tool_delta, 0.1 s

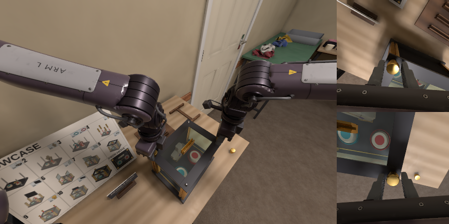R 207 437 276, 0 100 0, 46 0 89, 32. L -53 437 214, 0 100 -1, 40 1 92, 32. Base. Head 3 46. Camera 641, 0 72 70, 100 0 0

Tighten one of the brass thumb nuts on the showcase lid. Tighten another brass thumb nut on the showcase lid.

R500500500500500442500 L501500501500500442501 B500500500 E501500
